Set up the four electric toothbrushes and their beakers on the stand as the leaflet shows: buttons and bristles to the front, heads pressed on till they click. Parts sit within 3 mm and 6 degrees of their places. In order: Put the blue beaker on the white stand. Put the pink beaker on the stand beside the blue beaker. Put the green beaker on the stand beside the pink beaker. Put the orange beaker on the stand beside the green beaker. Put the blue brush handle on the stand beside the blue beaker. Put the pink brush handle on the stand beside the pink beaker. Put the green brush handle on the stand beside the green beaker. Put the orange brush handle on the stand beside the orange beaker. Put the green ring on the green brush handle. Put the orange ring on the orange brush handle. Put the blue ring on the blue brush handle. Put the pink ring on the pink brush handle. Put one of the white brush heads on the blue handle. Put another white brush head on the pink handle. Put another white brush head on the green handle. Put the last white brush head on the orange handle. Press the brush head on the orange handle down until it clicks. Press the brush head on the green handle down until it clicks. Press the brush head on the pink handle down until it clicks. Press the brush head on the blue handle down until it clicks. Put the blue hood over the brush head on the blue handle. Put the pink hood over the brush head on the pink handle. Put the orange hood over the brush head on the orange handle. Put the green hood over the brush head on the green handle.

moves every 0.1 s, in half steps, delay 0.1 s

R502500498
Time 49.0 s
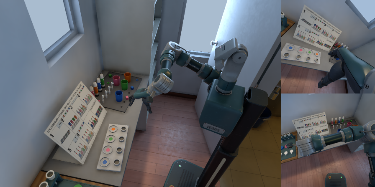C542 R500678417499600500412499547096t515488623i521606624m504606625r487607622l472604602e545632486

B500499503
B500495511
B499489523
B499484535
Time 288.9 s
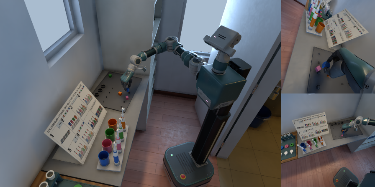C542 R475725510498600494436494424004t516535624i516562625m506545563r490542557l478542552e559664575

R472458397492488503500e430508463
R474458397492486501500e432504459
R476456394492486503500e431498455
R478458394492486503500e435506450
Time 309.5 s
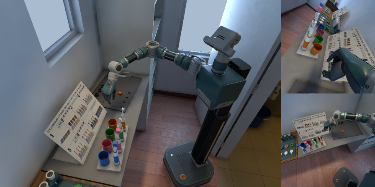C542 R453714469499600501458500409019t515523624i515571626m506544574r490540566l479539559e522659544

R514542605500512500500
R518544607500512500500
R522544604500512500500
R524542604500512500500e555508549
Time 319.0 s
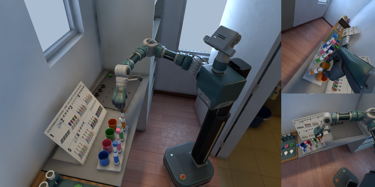C542 R474697433498600500486500401016t516525624i516566625m506545564r490542557l478541553e515648530

R504496499t499499500i499503500m500499504r500499506l501499504
R504480499m500500502r500499505l501499504
R502462502500502500500i500502500m500500502r500499503
R498456516500508500500m500500502r500500502
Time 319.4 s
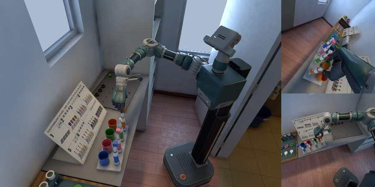C542 R474695433498600500486500401019t515524624i515571625m506544570r490540565l479539559e516647530

R493464537500514500500m500500502l500500501
R486484564500522500500m500500502e524494547
R479504586500528500500m500500502e532502560
R477520600500534500500e537508566
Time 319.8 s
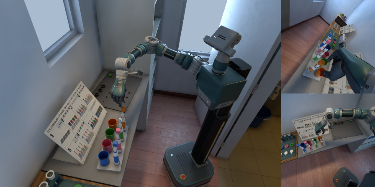C542 R472689440498600500477499403019t515523624i515571625m506544572r490540566l479539560e519645535

R475530602500536500500m500500501
R475532600500538500500
R474534596500540500500
R476532594502540500500
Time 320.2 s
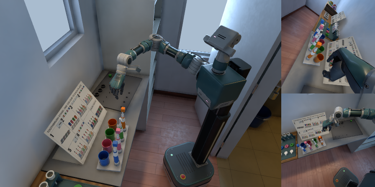C542 R466695461499600499453499412019t515523624i515571625m506544574r490540566l478539560e527648549

R480530591502538500500e538514543
R478528590500538500500e538512539
R477528588500538500500
R479530587502540500500
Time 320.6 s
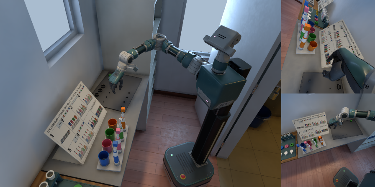C542 R460702483499600499428499430019t515523624i515571625m506544574r490540566l478539560e536652560

R479528586502540500500
R479528584500540500500
R479528584500538500500
R481526583502538500500
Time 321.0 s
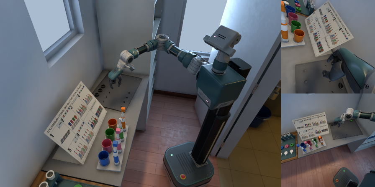C542 R456707498499600500413499450019t515523624i515571625m506544574r490540566l478539560e541655564

R481526583502540500500
R479526584500540500500
R479528586500538500500e513504508
R479528586502538500500e507504505
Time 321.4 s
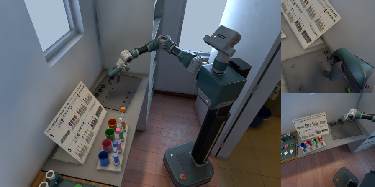C542 R451713516500600500403500476019t515523624i515571625m506544574r490540566l478539560e545658567

R479526586502540502500e506502503
R479528586502540502500
R477526588500538502500
R478528590500538500500
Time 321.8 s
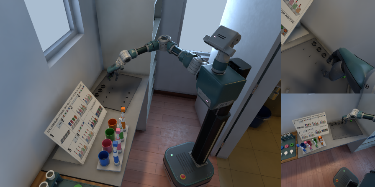C542 R446719534499600500400499503019t515523624i515571625m506544574r490540566l478539560e546658568

R478528592500540500500
R478530594502540500500
R476530596502538500500
R476530596502538500500
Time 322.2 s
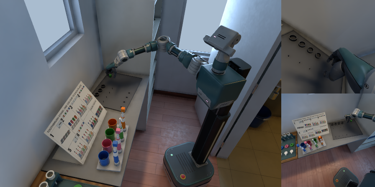C542 R441725553500600500405500530019t515523624i515571625m506544574r490540566l478539560e544660567

R476530594500536502500e462504471
R479528586500530502500
R482522575502526502500
R488522558502520500500
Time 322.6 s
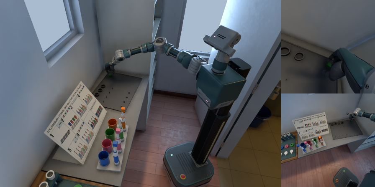C542 R435732572500600499415500553019t515523624i515571625m506544574r490540566l478539560e538661562

R490520544502516502500
R494518529500510502500
R498514516500508500500
R503510508
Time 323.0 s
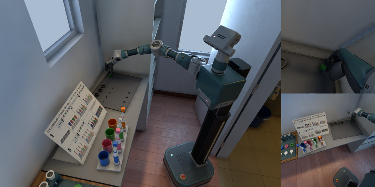C542 R432737583500600500422500563019t515523624i515571625m506544574r490540566l478539560e532665556

R504504501
R504500499
hold
hold
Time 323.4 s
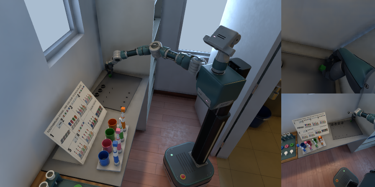C542 R432738584500600500423500564019t515523624i515571625m506544574r490540566l478539560e531665556

hold
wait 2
R507496495
hold
hold
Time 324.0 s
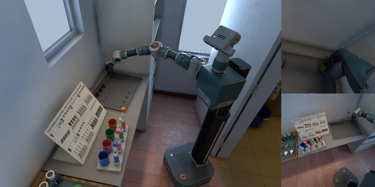C542 R432738584500600500423500564019t515523624i515571625m506544574r490540566l478539560e531665556

hold
R508506497502502502500
R510514497
R510522497
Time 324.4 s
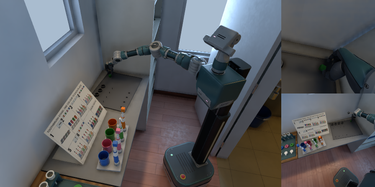C542 R432739584499600501423499564019t515523624i515571625m506544574r490540566l478539560e531665556

R506524497t500502500i500498500
R504524497t500504500i500495500
R504520497
Rt500504500i500495500
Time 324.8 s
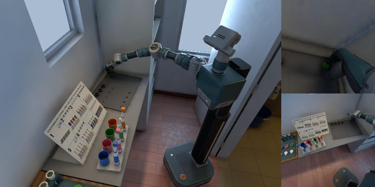C542 R432745584500600501423499564015t515526624i515568625m506544574r490540566l478539560e531667555

Rt500503500i500495500
Rt500503500i500495500
R506498497t500503500i500495500
Rt500503500i500495500
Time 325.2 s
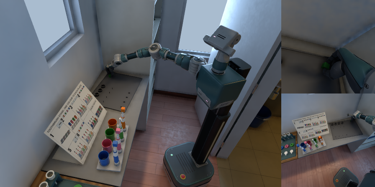C542 R432746584499600501423499564009t515529624i515562626m506544574r490540566l478539560e530668555

Rt500499500i500499500
Rt500506498i501492497m500500499r500500499l500500499
Rt501514496i502486495m500500497r500500497l501500497
Rt502520494i503482493
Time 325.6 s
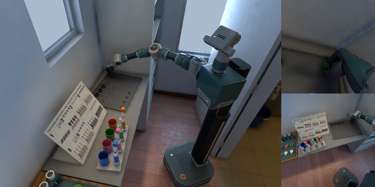C542 R432746584499600501423499564007t515530624i516559625m506544573r490540565l478539559e530668555

Rm500500497r500500497l501501497
R505494495t502520494i503482493m500500497r500500497l501500497
R505478493500498500500m500500497l500500498
R508460485500494502500m500500497r500500497l500500498
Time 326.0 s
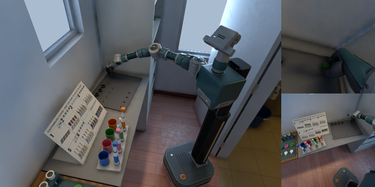C542 R432745583500600501423499564005t515531624i516559625m507544569r490540561l479539555e530668555

R513444462501486504500e528466531
R522440437501478504500m500500497r500501497l500501498
R525444412501472504500
R529454397501468506500m500500497r500501498l500501498
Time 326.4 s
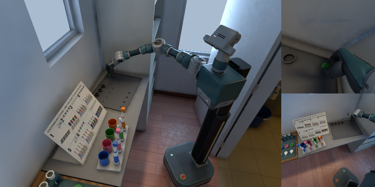C542 R435735575497600501417497555005t515532624i516559625m507544566r490541558l479540553e536662561

R528460389501466506500
R530462389501464506500
R528462389499462506500m500501499r499501499l500501499
R528464391499462506500
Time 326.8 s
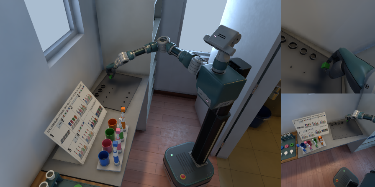C542 R440727553492600501406492533005t515532624i516559625m507544564r490541557l478541551e545660568

R526464394497462506500
R527466398497462506500
R527468400497460506500
R527466400497460506500
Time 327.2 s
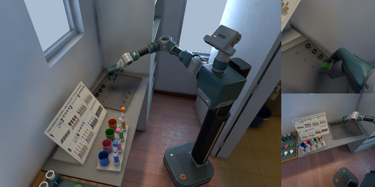C542 R445720532488599497401488507006t515532624i516559625m507545563r490542556l478542551e549660570

R525466402497462506500
R526466404495462507500
R526468404495460505500
R526468404495460505500
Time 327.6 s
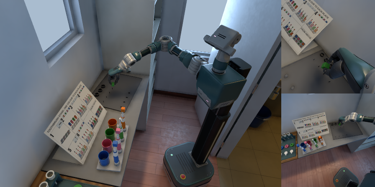C542 R450713512485598491403483481006t515532624i516559625m507545563r490542556l478542551e548660570

R524468404495462505500e482480484
R524468406495462505500e478474483
R524466406495462505500
R526468404495462505500
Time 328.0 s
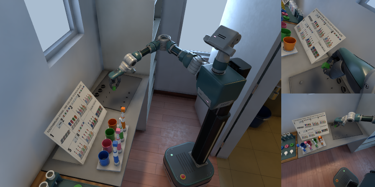C542 R454707492485598484413479456006t515532624i516559625m507545563r490542556l478542551e545657567

R524468404493462505500
R523466402492462503500
R523466402492462503500
R525466400492460503500
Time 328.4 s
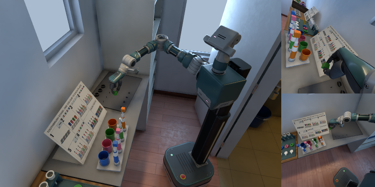C542 R459699470488596475431474433006t515532624i516559625m507545563r490542556l478542551e536654560

R525466398492460503500e456490455
R524464396492462501500e453490450
R526462392492462501500e452492444
R528464391494464501500e452504440
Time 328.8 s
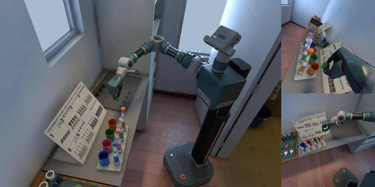C542 R463693451494595469449470419006t515532624i516559625m507545563r490542556l478542551e529652553

R526464394494466501500e451506432
R525468398494468501500e455508431
R522474408494472501500e461508435
R519484419494478499500e468510440
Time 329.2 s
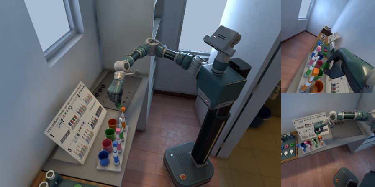C542 R469687430502594465469467411006t515532624i516559625m507545563r490542556l478542551e520652539

R516498435496482499500
R512508452496486501500
R508516471498492500500
R506518485498494500500
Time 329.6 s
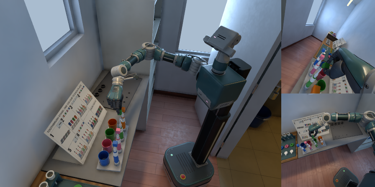C542 R471687417507593463480465408006t515532624i516559625m507545563r490542556l478542551e514655528

R505512493
R504506497
R504502497
hold
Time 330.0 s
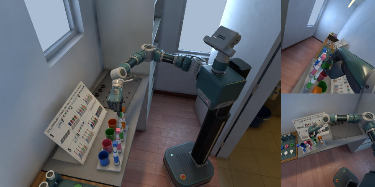C542 R472689416508592462482464408006t515532624i516559625m507545563r490542556l478542551e513656527

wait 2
R504500499
R502502500
hold
R502500500
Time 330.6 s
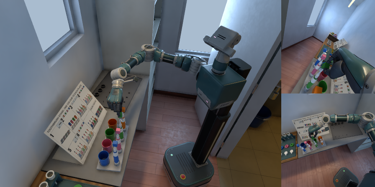C542 R471690416508592462482464408006t515532624i516559625m507545563r490542556l478542551e513657527

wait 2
R504504501
R504508501498500502500
R504510499
R503506496
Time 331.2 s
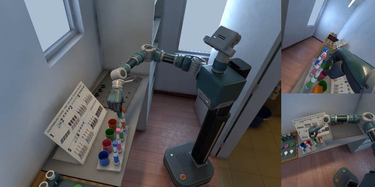C542 R472691417507592462482464409006t515532624i516559625m507545563r490542556l478542551e513657528

R505502491
R508500487
R510498487504500501500
R510498487510500503500
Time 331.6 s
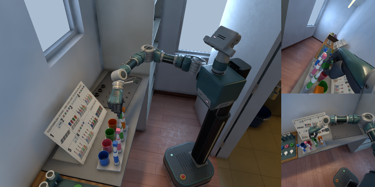C542 R472692416507592462482463409006t515532624i516559625m507545563r490542556l478542551e513658527

R508498487519500504500e495462474
R508502487527500506500
R507504489531500508500
R505510491533500508500
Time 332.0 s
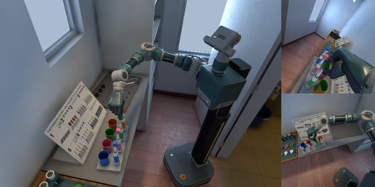C542 R473692414504596473483474405006t515532624i516559625m507545563r490542556l478542551e512651522

R501512494535500507500
R501512496533500508500
R502512498521500505500
R500512502508500503500
